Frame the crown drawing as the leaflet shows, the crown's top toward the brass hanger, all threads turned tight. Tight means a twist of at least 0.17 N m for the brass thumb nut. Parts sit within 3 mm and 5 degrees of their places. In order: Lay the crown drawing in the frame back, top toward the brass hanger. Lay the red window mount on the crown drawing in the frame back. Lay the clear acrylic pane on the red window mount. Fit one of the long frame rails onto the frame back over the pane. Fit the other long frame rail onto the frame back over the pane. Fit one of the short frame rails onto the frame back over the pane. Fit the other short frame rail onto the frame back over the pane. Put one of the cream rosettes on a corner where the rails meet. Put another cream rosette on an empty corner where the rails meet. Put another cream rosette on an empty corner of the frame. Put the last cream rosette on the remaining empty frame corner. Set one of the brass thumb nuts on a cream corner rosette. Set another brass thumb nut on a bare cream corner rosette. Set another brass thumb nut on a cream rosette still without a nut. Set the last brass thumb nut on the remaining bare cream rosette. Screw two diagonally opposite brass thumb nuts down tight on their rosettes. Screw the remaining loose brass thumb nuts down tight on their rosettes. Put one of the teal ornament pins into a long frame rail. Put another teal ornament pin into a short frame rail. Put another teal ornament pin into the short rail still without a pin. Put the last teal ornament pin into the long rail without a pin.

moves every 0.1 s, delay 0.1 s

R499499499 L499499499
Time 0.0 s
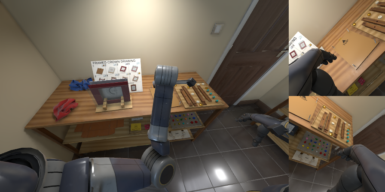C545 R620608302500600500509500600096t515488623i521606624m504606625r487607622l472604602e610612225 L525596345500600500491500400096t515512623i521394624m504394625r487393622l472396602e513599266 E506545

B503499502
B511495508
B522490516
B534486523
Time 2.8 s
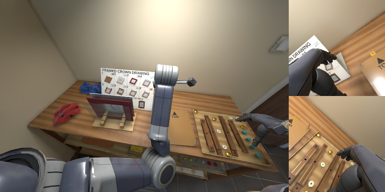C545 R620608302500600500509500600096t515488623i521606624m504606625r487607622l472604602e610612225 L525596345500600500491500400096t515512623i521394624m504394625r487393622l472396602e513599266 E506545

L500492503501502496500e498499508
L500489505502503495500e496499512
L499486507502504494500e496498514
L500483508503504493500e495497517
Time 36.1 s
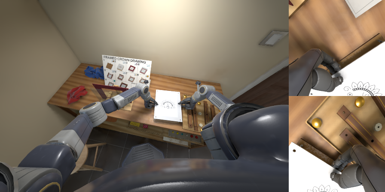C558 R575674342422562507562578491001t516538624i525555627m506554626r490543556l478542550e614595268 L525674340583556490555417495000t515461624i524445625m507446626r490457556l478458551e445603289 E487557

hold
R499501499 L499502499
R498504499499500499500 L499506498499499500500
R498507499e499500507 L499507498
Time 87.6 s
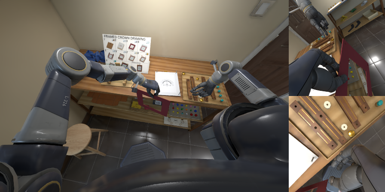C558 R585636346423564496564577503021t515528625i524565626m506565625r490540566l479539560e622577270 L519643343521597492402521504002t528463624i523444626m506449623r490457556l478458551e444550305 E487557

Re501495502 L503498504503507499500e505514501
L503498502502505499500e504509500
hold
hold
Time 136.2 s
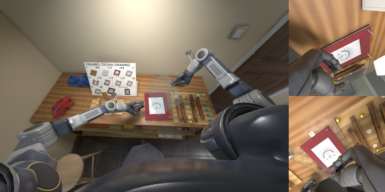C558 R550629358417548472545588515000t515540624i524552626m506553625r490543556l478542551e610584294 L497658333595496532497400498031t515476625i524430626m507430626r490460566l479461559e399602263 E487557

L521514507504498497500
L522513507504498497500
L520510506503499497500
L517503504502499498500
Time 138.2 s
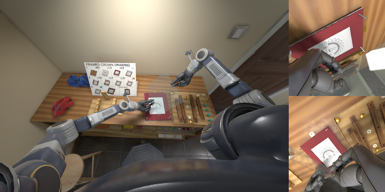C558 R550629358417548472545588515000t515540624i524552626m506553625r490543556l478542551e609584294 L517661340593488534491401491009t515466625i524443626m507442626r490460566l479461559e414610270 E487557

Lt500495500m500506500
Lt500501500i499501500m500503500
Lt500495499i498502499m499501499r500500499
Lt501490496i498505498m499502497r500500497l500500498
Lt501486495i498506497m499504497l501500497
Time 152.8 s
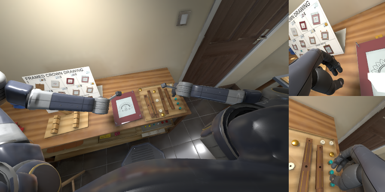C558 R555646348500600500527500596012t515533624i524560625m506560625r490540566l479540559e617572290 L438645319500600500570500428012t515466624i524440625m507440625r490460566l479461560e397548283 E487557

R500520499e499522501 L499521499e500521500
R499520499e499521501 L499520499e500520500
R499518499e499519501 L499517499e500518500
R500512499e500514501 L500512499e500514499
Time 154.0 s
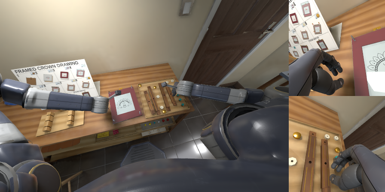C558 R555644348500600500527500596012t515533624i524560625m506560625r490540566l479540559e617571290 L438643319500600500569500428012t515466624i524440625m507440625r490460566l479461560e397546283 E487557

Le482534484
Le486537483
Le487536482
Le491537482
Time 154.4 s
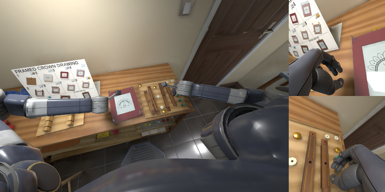C558 R555644348500600500527500596012t515533624i524560625m506560625r490540566l479540559e617571290 L438643319500600499570500428012t515466624i524440625m507440625r490460566l479461560e390559276 E487557

Le494536482
R500497499500498500500t500492500i500508500m500509500 L497497496t500509500i500491500m500491500e494526482
R499493499500495500500t500487500i500513500m500513500 L490491491t500512500i500489500m500488500e490507481
R497488500500490500500 L481484485m500490500e484490476
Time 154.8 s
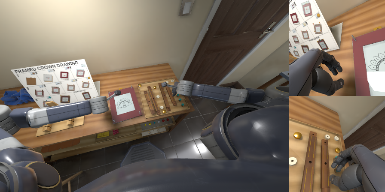C558 R555643348500600500525501597019t515530625i524564625m506564625r490540566l479540559e617570290 L437643318500600499570500428019t515470624i524436625m507436625r490460566l479461560e387573268 E487557

R496484501500486500500t500493500 L472476479e479479466
R496481501501483500500 L467471475e477472456
R496479501501482500500 L465470473e479468448
R496481502500483500500e502483496 L466470474e484468443
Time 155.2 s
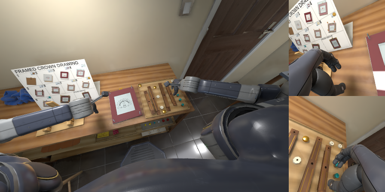C558 R553636348500600500504500600037t515521624i524573625m506573626r490540566l479540559e619562288 L425632309500600500570500428035t515478624i524429625m507429625r490460566l479461560e379566253 E487557

R496484502500486500500e500476498 L468472475e490470442
R498488501500488501500 L472475478500500500500e497473446
R498493501500489500500 L477480482e500485451
R498496501500489500500 L483485487e503493464
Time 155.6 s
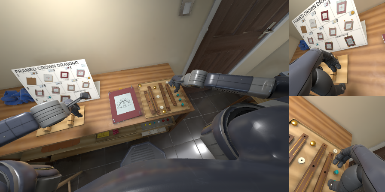C558 R552630350500600500483500598038t515520625i524573625m506573626r490540566l479540559e620551286 L412620299500600500569500428035t515478624i524429625m507428625r490460566l479461560e375553229 E487557

R497497501500486500500 L489490492
R497497501500483500500 L494494495
R497497502500481500500
R497497502500481500500e495485503
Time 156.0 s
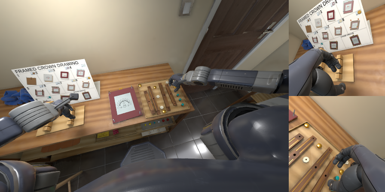C558 R550629350500600500464500593038t515520625i524573625m506573626r490540566l479540559e619543286 L408617296500600500569500428035t515478624i524429625m507428625r490460566l479461560e376550217 E487557

R496497502500481500500e498494501
R496497502500481501500e502507499
R496498502500481500500e505517498
R496499501500481500500e507525497
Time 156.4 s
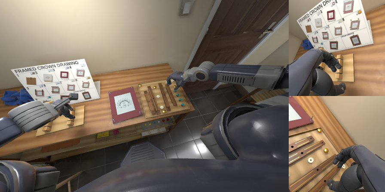C558 R548627352500600500437500577038t515520625i524573625m506573626r490540566l479540559e618540287 L408616295500600500569500428035t515478624i524429625m507428625r490460566l479461560e376550217 E487557

R495501501500481500500e505528500
R495502501500480500500e503528502
R496503501500480500500e500526505
R496502501501481500500
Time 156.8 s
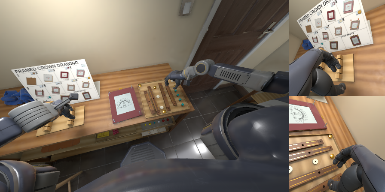C558 R546628353500600500419500559038t515520625i524573625m506573626r490540566l479540559e620551287 L408617295500600500569500428035t515478624i524429625m507428625r490460566l479461560e376550217 E487557

R497503501501482500500
R498503501500484500500
R498502501500486500500
R497503500500488500500
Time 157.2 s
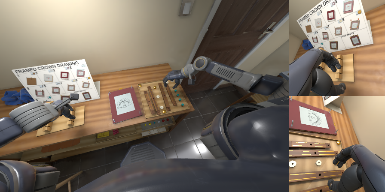C558 R545630354500600500406500533038t515520625i524573625m506573626r490540566l479540559e619561289 L408617295500600500570500428035t515478624i524429625m507428625r490460566l479461560e376550217 E487557

R497505500500490500500
R497510502500490500500e493507512
R497516502500486500500
R496521502500483500500
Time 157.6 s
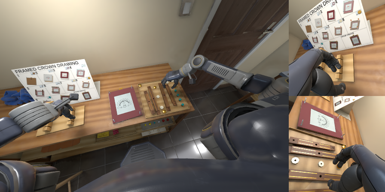C558 R544633355500600500401500517038t515520625i524573625m506573626r490540566l479540559e616565293 L408617295500600500570500428035t515478624i524429625m507428625r490460566l479461560e376550217 E487557

R496523502500483500500
R496522502501484500500
R497519501501485500500
R498516500500488500500
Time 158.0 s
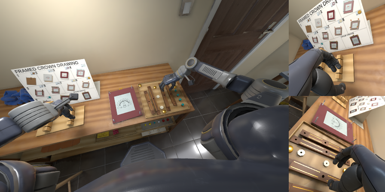C558 R542643356499600500400499491038t515520625i524573625m506573626r490540566l479540559e611573299 L408617295500600500570500428035t515478624i524429625m507428625r490460566l479461560e376550217 E487557

R498513500500492500500e490505511
R499511499500496499500
R500510500
R500508499
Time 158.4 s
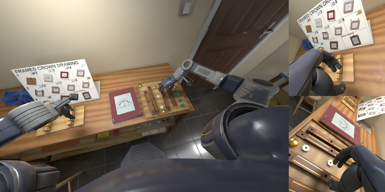C558 R541648356500600500402500481038t515520625i524573625m506573626r490540566l479540559e607576303 L408617295500600500570500428035t515478624i524429625m507428625r490460566l479461560e376550217 E487557

hold
hold
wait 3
R501500500
hold
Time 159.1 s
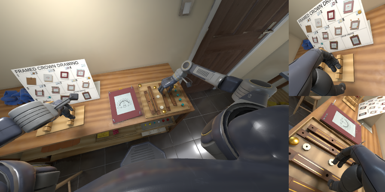C558 R541650356500600500402500481038t515520625i524573625m506573626r490540566l479540559e606577303 L408617295500600500570500428035t515478624i524429625m507428625r490460566l479461560e376550217 E487557

hold
hold
R500508499500500501500
R500517499
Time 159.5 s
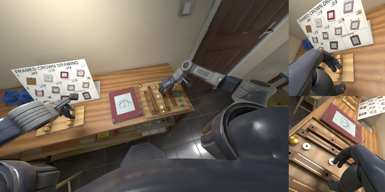C558 R541651356500600500402500481038t515520625i524573625m506573626r490540566l479540559e606577303 L408617295500600500570500428035t515478624i524429625m507428625r490460566l479461560e376550217 E487557

R500521499501500501500
R500520499e495510501
R501516499
R501511499
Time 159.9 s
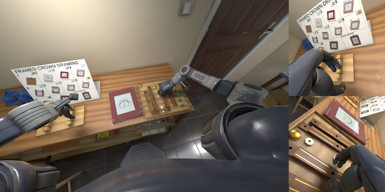C558 R541659356499600500402499481038t515520625i524573625m506573626r490540566l479540559e605582303 L408617295500600500570500428035t515478624i524429625m507428625r490460566l479461560e376550217 E487557

R500506499
hold
hold
Rt500505500i500497500m500495500
Rt500506500i500496500
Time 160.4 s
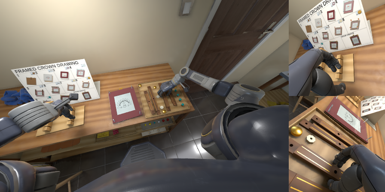C558 R541662356499600501402499481038t515520625i524573625m506573626r490540566l479540559e604584303 L408617295500600500570500428035t515478624i524429625m507428625r490460566l479461560e376550217 E487557

Rt500506500m500495500
Rt500505500i500496500m500494500
Rt500505500i500496500m500495500
Rt500505500m500499500
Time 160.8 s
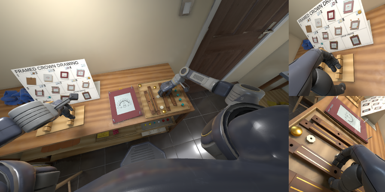C558 R541662356499600501402499481028t515525625i524569625m506568626r490540566l479540559e604584303 L408617295500600500570500428035t515478624i524429625m507428625r490460566l479461560e376550217 E487557

Rt500501499i500496500
Rt500503499i500501500m500498499
Rt500507498i500498499m500494498
Rt501512498i499497499m500493498r500500497l500500497
Rt501514497i499495499m500493498
Rr500500497
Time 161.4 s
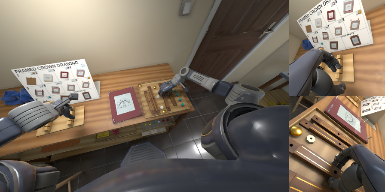C558 R541662356499600501402499481024t515526625i524566625m506566626r490540565l479540559e604584303 L408617295500600500570500428035t515478624i524429625m507428625r490460566l479461560e376550217 E487557

Rr500500497l501500498
Ri500495499m500493497r500500497l501501498
Rl501501498
R500498499r500500497l500500498
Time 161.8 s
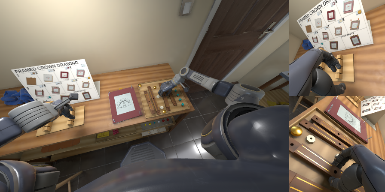C558 R541662356499600501402499481024t515527625i524566625m506566626r490540561l479540555e604584303 L408617295500600500570500428035t515478624i524429625m507428625r490460566l479461560e376550217 E487557

R500489499
R500479499r500501497l500500498
R496473498e505485502
R488472496e503483505
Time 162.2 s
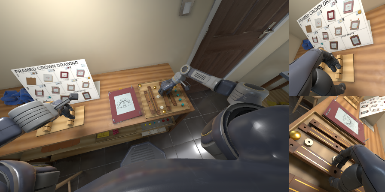C558 R541656356499600501402499481024t515527625i524566625m507566625r491540558l479540553e605582303 L408617295500600500570500428035t515478624i524429625m507428625r490460566l479461560e376550217 E487557

R473478492500499500500r499501499l500501499e497488509
R458485489500498500500e489494515
R450490487500498500500e484496519
R448493486500498500500r500502499l500501499e480496521
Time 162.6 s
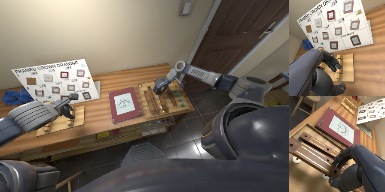C558 R527648352499600501402499479024t515527625i524566625m507566625r490541557l478541552e604576306 L408617295500600500570500428035t515478624i524429625m507428625r490460566l479461560e376550217 E487557

R448495486500498500500e477496522
R448496486500497500500e474497522
R449498486e470500522
R448499486500498501500e467501521
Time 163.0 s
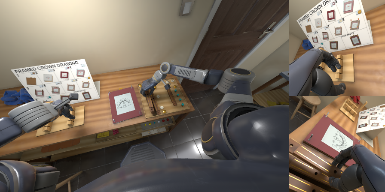C558 R505646346500600500403500476024t515527625i524566625m507566625r490543556l478542551e594574315 L408617295500600500570500428035t515478624i524429625m507428625r490460566l479461560e376550217 E487557

R448499486500498501500e464500520
R448499486500498500500e461501518
R448499486501498500500e457500517
R448499486501498501500e456500514
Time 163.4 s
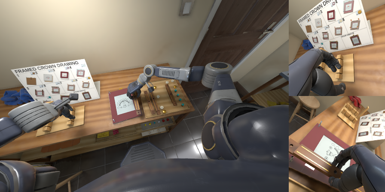C558 R485646341500600500404500473024t515527625i524566625m507566625r490543556l478542551e578574324 L408617295500600500570500428035t515478624i524429625m507428625r490460566l479461560e376550217 E487557

R449499487500498501500e455500511
R449500487500498500500e452501508
R451500487501498500500e454502504
R455500488501498501500e456502501
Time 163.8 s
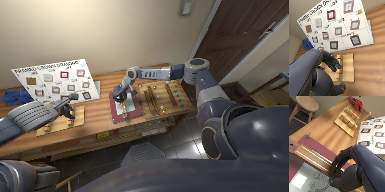C558 R459646334500600500405500470023t515527625i524566625m507566625r490543556l478542551e558574329 L408617295500600500570500428035t515478624i524429625m507428625r490460566l479461560e376550217 E487557

R464500490500498501500
R472500492
R481500494
R489499496
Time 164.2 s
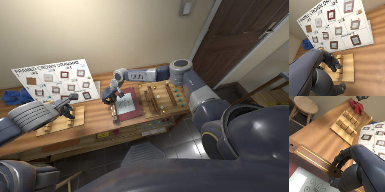C558 R444647330500600500405500467023t515527625i524566625m507566625r490543556l478542551e542575328 L408617295500600500570500428035t515478624i524429625m507428625r490460566l479461560e377550217 E487557

R496499498
hold
hold
R502499499501499500500
hold
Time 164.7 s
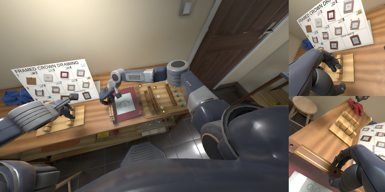C558 R441647329500600500405500468023t515527625i524566625m507566625r490543556l478542551e539576327 L408617295500600500569500428035t515478624i524429625m507428625r490460566l479461560e377550217 E487557

R501501499
R502506499499499501500
R502509499
R502508500
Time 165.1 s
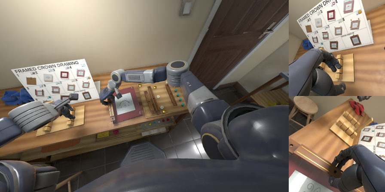C558 R442648329499600500406499466023t515527625i524566625m507566625r490543556l478542551e539577327 L408617295500600500570500428035t515478624i524429625m507428625r490460566l479461560e377550217 E487557

R501508500
R500510499
R500511498e494505498
R500511499
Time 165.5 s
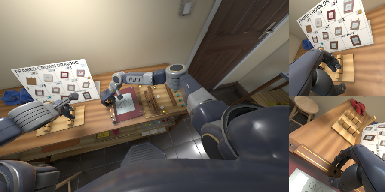C558 R442653329499600499406499466023t515527625i524566625m507566625r490543556l478542551e538580326 L408617295500600500570500428035t515478624i524429625m507428625r490460566l479461560e377550217 E487557

R500510499
R501508499
R501505499
hold
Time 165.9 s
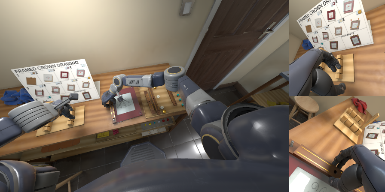C558 R441657329499600499406499466023t515527625i524566625m507565625r490543556l478542551e537582325 L408617295500600500570500428035t515478624i524429625m507428625r490460566l479461560e377550217 E487557

hold
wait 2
Rt501513497m499494499
hold
R502499499
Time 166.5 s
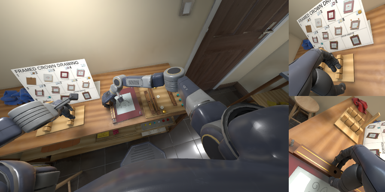C558 R441658329499600500406499466024t515527625i524566625m506566625r490543556l478542551e537583325 L408617295500600500570500428035t515478624i524429625m507428625r490460566l479461560e377550217 E487557

hold
hold
R501499499
Rt501509498i499496499m500495498
Rt500503499i500499499m500498499
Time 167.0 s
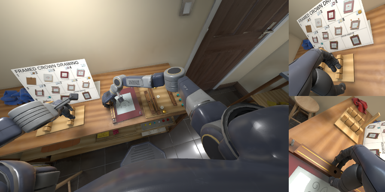C558 R442658329499600500406499466024t515527625i524566625m506566626r490543556l478542551e537583325 L408617295500600500570500428035t515478624i524429625m507428625r490460566l479461560e377550217 E487557

Rt500499500i500501500m500501500
Rt500498500i500502500m500502500
Rt500497500i500504500m500504500
Rt500496500i500505500m500505500
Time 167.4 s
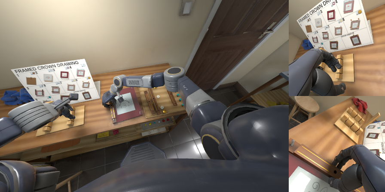C558 R441658329499600500406499466027t515525625i524568625m506567626r490543556l478542551e537583325 L408617295500600500570500428035t515478624i524429625m507428625r490460566l479461560e377550217 E487557

Rt500495499m500506499r500498504l501498502
Rr500499504l500499503
Rt500498500i500501500m500502499r500498507l501498506
Rl500499503
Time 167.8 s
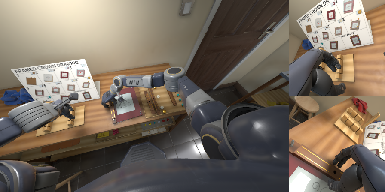C558 R441658329499600500406499466037t515520624i524572625m506573625r490541559l478541553e537583325 L408617295500600500570500428035t515478624i524429625m507428625r490460566l479461560e377550217 E487557

R501498499r500500504
R501492499t500501500r500500502l500500502
R502486500r500500502
R502480500
